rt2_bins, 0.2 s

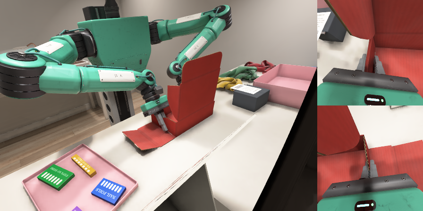R 533 -114 802, 53 -1 -85, -2 -100 0, 3. L 545 120 817, 64 21 -74, -4 -95 -30, 24. Base. Camera 940 -463 1184, -69 55 -46, 66 75 -9

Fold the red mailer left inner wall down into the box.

0 128 128 128 128 128 128 255 128 128 126 128 127 127 222 128 128 128
